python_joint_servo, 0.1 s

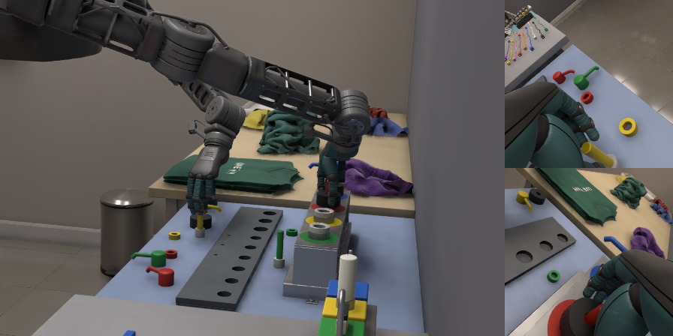R joints 68 -13 -83 13 113 -68 -92, 596 75 130, 0 0 -100, -26 97 0, 59, tips 15 10 124, 24 84 125, 7 84 125, -10 40 66. L joints 22 51 -63 115 71 -53 -52, 308 105 70, 0 0 -100, 13 99 0, 25, tips 15 -27 124, 24 -67 126, 6 -67 125, -10 -40 66. Torso joints 462. Base. Camera 712 -1510 559, -17 96 -23, 98 19 4
right.servo_j([1.187, -0.223, -1.445, 0.225, 1.967, -1.193, -1.604])
right.gripper.move(0.059)
right.move_thumb(0.015, 0.010, 0.124)
right.move_index(0.024, 0.084, 0.125)
right.move_middle(0.007, 0.084, 0.125)
right.move_ring(-0.010, 0.040, 0.066)
left.servo_j([0.388, 0.897, -1.100, 2.004, 1.243, -0.918, -0.905])
left.gripper.move(0.025)
left.move_thumb(0.015, -0.027, 0.124)
left.move_index(0.024, -0.067, 0.126)
left.move_middle(0.006, -0.067, 0.125)
left.move_ring(-0.010, -0.040, 0.066)
torso.move(0.462)
base.move(0.000, 0.000, 0.000)

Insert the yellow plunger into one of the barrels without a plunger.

right.servo_j([1.187, -0.222, -1.445, 0.226, 1.966, -1.192, -1.603])
right.gripper.move(0.052)
right.move_thumb(0.015, 0.014, 0.124)
right.move_index(0.024, 0.080, 0.125)
right.move_middle(0.007, 0.079, 0.125)
left.move_thumb(0.015, -0.027, 0.125)
left.move_middle(0.006, -0.067, 0.126)
